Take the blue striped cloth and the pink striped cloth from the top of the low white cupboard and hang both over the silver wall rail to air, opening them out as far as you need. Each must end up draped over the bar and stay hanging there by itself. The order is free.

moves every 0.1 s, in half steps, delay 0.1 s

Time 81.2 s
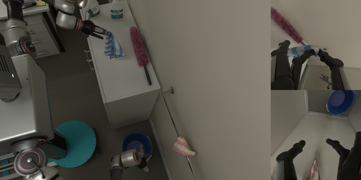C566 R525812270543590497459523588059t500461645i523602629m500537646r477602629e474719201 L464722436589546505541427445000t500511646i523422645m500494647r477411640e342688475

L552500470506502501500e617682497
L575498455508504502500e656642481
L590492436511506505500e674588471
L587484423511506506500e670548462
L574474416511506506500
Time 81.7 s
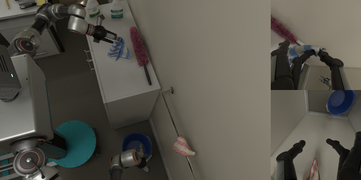C566 R525812270543590497459523588059t500461645i523602629m500537646r477602629e474719201 L482721425588548504540431439000t500511646i523422645m500494647r477411640e377730474

L558466412511508506500
L546462410510508508500
L539458408510506508500
L536454403510506508500
L534454401510506510500e607434433
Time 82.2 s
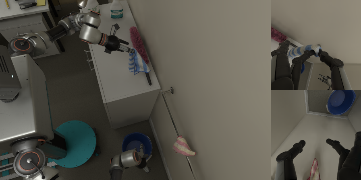C566 R525812270543590497459523588059t500461645i523602629m500537646r477602629e474719201 L498712401584554503541441430000t500511646i523422645m500494647r477411640e417728459

L532454403510508510500e586406445
L529452406508508510500e568386450
L528452408508506510500e561390444
L531454406508508510500e554398430
L533454405508508510500e548412420
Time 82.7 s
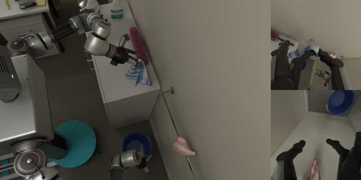C566 R525812270543590497459523588059t500461645i523602629m500537646r477602629e474719201 L507699374578562504542452423000t500511646i523422645m500494647r477411640e441703442

L531454404508508510500e544428411
L531454404508508510500e531420413
L531452404508508508500
L528454408508508508500
L527458414508508508500
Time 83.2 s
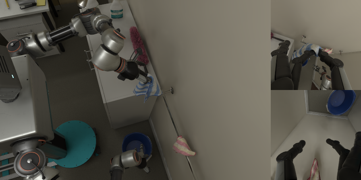C566 R526812270543590497459523588059t500461645i523602629m500537646r477602629e474719201 L516687347572569505541464416000t500511646i523422645m500494647r477411640e452680418

L523466431505506505500
L516478456503504503500
L509490479
L503496495
hold
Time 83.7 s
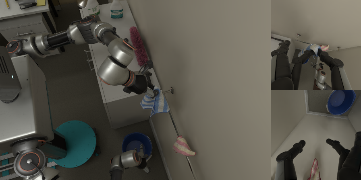C566 R526813269543590497459522588059t500461645i523602629m500537646r477602629e474719201 L521679331568573506539471413000t500511646i523422645m500494647r477411640e454671399

hold
hold
hold
hold
hold
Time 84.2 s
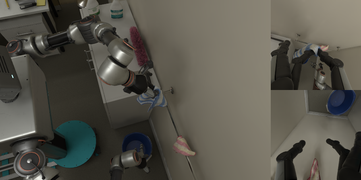C566 R525812269543590497459522588059t500461645i523602629m500537646r477602629e474719201 L522679331569573505539470413000t500511646i523422645m500494647r477411640e454671399

hold
hold
hold
hold
hold
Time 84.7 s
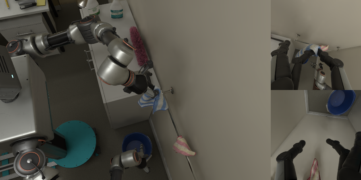C566 R525812270543590497459523588059t500461645i523602629m500537646r477602629e474719201 L522679331569573505539470413000t500511646i523422645m500494647r477411640e454671399

hold
hold
hold
hold
hold
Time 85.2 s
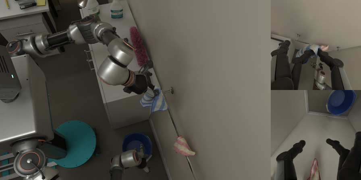C566 R525812270543590497459523588059t500461645i523602629m500537646r477602629e474719201 L522679331569573505539470413000t500511646i523422645m500494647r477411640e454671399

hold
hold
hold
hold
hold
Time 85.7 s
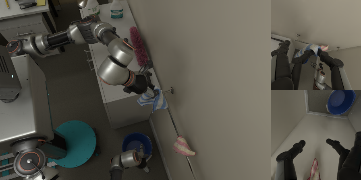C566 R525812270543590497459523588059t500461645i523602629m500537646r477602629e474719201 L522679331569573505539470413000t500511646i523422645m500494647r477411640e454671399

hold
hold
hold
hold
hold
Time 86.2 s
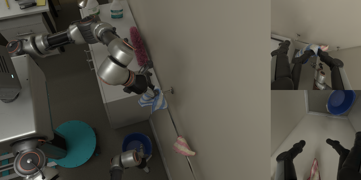C566 R525812270543590497459523588059t500461645i523602629m500537646r477602629e474719201 L522679331569573505539470413000t500511646i523422645m500494647r477411640e454671399

hold
hold
hold
hold
hold
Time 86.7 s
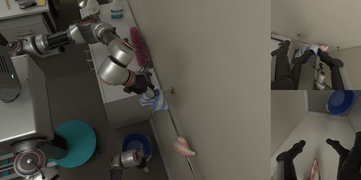C566 R525812270543590497459523588059t500461645i523602629m500537646r477602629e474719201 L522679331569573505539470413000t500511646i523422645m500494647r477411640e454671399

hold
hold
hold
hold
hold
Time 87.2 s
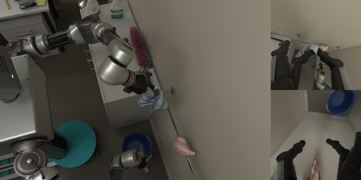C566 R525812270543590497459523588059t500461645i523602629m500537646r477602629e474719201 L522679331569573505539470413000t500511646i523422645m500494647r477411640e454671399

hold
hold
hold
hold
hold
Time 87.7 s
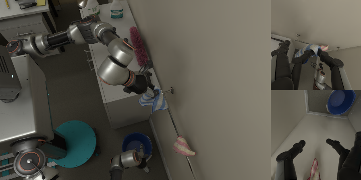C566 R525812270543590497459523588059t500461645i523602629m500537646r477602629e474719201 L522679331569573505539470413000t500511646i523422645m500494647r477411640e454671399

hold
hold
hold
hold
hold
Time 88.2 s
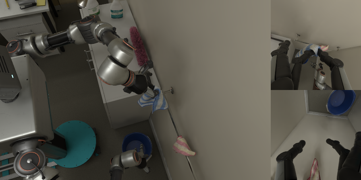C566 R525812270543590497459523588059t500461645i523602629m500537646r477602629e474719201 L522679331569573505539470413000t500511646i523422645m500494647r477411640e454671399

hold
hold
hold
hold
hold
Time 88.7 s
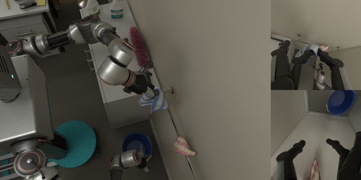C566 R525812270543590497459523588059t500461645i523602629m500537646r477602629e474719201 L522679331569573505539470413000t500511646i523422645m500494647r477411640e454671399

hold
hold
hold
hold
hold
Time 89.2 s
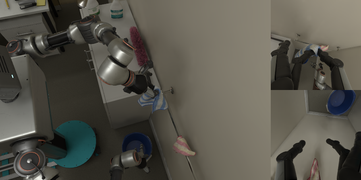C566 R525812270543590497459523588059t500461645i523602629m500537646r477602629e474719201 L522679331569573505539470413000t500511646i523422645m500494647r477411640e454671399

hold
hold
L526504504502502500500
L555508510502502498500
L581512514505502497500
L599514516505504495500
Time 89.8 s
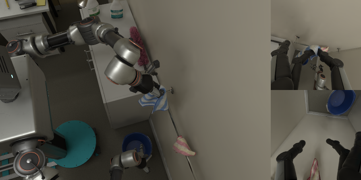C566 R525812270543590497459523588059t500461645i523602629m500537646r477602629e474719201 L530680333569572506538471412000t500511646i523422645m500494647r477411640e455671398

L605514517505504495500
L605514517506504493500
L603512516506504493500
L597512515506502493500
L574510510
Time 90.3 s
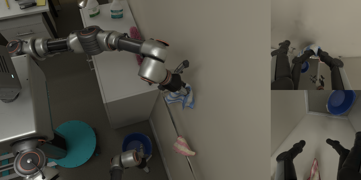C566 R525812270543590497459523588059t500461645i523602629m500537646r477602629e474719201 L558684338571570507534475409000t500511646i523422645m500494647r477411640e456672385

L548506506503502495500
L524500503
hold
hold
hold
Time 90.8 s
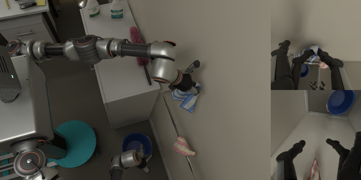C566 R525812270543590497459523588059t500461645i523602629m500537646r477602629e474719201 L567685339573568508533476409000t500511646i523422645m500494647r477411640e454670371

hold
hold
hold
L500500500
hold
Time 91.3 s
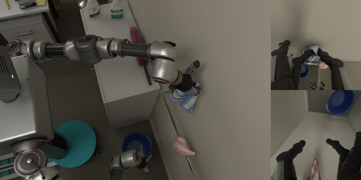C566 R525812270543590497459522588059t500461645i523602629m500537646r477602629e474719201 L567685339573568508532476409000t500511646i523422645m500494647r477411640e454670371

hold
hold
hold
hold
hold
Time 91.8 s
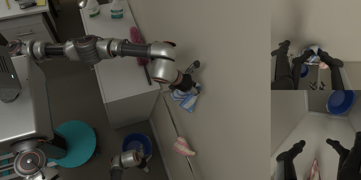C566 R525812270543590497459522588059t500461645i523602629m500537646r477602629e474719201 L567685339573568508532476409000t500511646i523422645m500494647r477411640e454670371

hold
hold
hold
hold
hold
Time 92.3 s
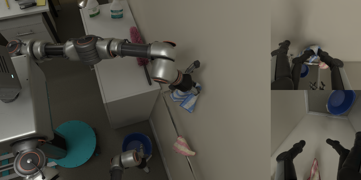C566 R525812270543590497459522588059t500461645i523602629m500537646r477602629e474719201 L567685339573568508532476409000t500511646i523422645m500494647r477411640e454670371

hold
hold
hold
hold
hold
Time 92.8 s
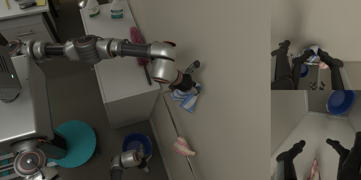C566 R525812270543590497459523588059t500461645i523602629m500537646r477602629e474719201 L567685339573568508532476409000t500511646i523422645m500494647r477411640e454670371

hold
hold
hold
hold
hold
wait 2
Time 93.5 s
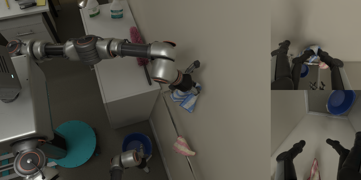C566 R525812270543590497459523588059t500461645i523602629m500537646r477602629e474719201 L567685339573568508532476409000t500511646i523422645m500494647r477411640e454670371

hold
hold
hold
hold
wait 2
L500524500
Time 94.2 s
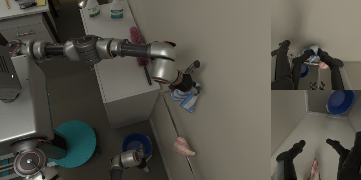C566 R525812270543590497459523588059t500461645i523602629m500537646r477602629e474719201 L567685339573568508532476409000t500511646i523422645m500494647r477411640e454670371

L500552500
L502578502498498500500
L502596502
L500604500498498502500e514572538
L500604500e510570529
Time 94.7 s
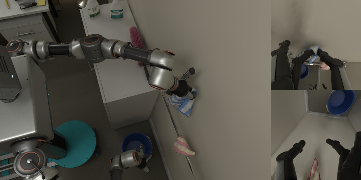C566 R526812270543590497459522588059t500461645i523602629m500537646r477602629e474719201 L567701339573568508533475409000t500511646i523422645m500494647r477411640e458681381

L500602500498500500500
L498604498498500500500
L500604500498498502500
L498604500498498502500
L490602498
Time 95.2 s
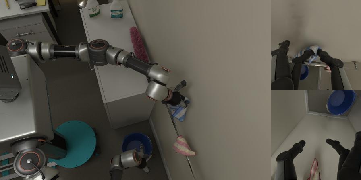C566 R525812270543590497459522588059t500461645i523602629m500537646r477602629e474719201 L567730339573568508535473410000t500511646i523422645m500494647r477411640e460698387

L477596493498498502500
L452580485
L429562478497498503500
L417554476495498503500
L419554476495500505500
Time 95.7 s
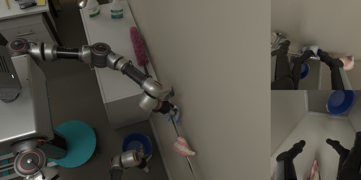C566 R526813270543590497459522588059t500461645i523602629m500537646r477602629e474719201 L557754336572569508537471411000t500511646i523422645m500494647r477411640e459712393

L441562481
L464574488499498504500e489548502
L483580494499498504500e489550494
L494584499499500504500e490544492
L500584500e493534486
